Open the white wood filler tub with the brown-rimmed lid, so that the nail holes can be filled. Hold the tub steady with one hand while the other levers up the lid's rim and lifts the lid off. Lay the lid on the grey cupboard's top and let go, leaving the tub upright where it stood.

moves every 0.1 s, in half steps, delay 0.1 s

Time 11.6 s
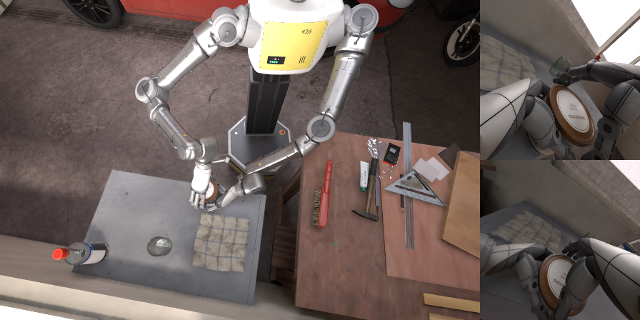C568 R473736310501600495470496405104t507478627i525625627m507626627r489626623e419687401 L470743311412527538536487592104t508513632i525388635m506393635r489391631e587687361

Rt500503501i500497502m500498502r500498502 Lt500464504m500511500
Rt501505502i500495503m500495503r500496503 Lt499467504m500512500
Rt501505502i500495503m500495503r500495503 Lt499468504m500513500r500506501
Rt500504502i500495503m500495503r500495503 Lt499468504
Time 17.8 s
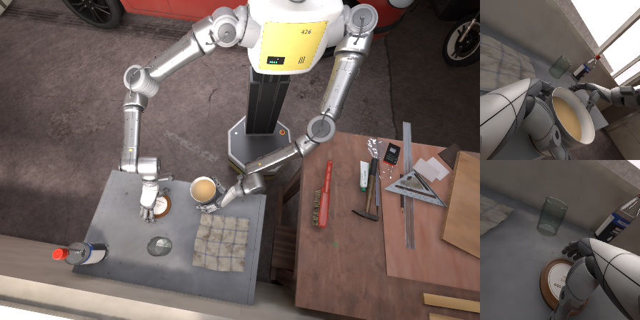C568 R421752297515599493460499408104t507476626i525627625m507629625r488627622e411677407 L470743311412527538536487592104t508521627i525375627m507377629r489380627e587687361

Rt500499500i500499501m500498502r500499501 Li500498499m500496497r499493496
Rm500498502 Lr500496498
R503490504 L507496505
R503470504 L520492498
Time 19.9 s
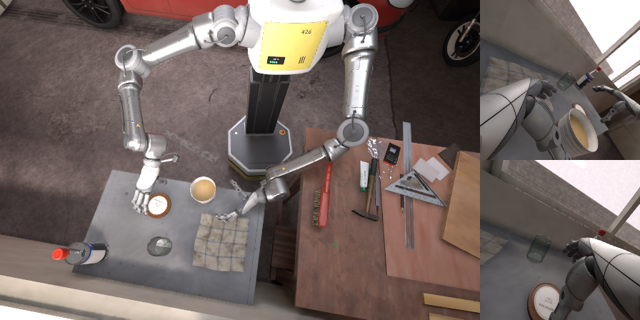C568 R423727300503593465462468413104t507475626i525627626m507627627r488627622e404669422 L491731302412528538536487592104t507526626i525372625m506372625r489371621e611678353

hold
hold
hold
hold
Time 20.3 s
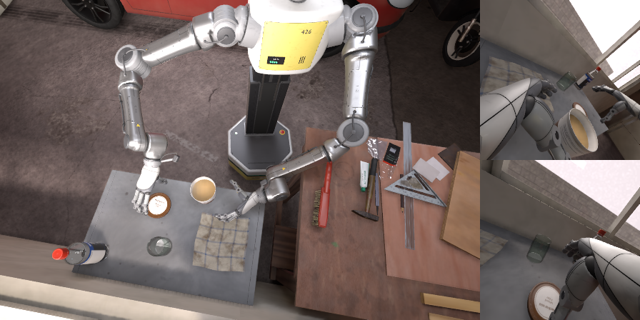C568 R423727301503593465462468413104t507475626i525627626m507627627r488627622e404669422 L491731302412528538536487592104t507526626i525372625m506372625r489371621e611678353

hold
hold
hold
hold
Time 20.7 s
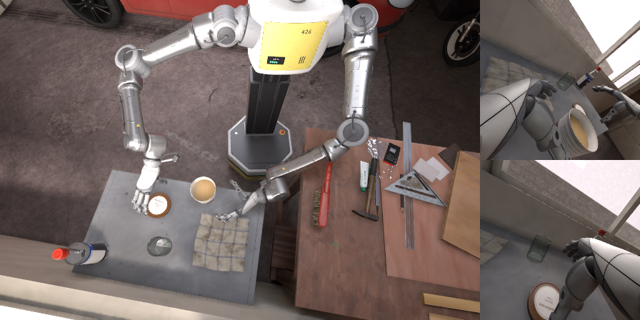C568 R423727301503593465462468413104t507475626i525627626m507627627r488627622e404669422 L491731302412528538536487592104t507526626i525372625m506372625r489371621e611678353

done
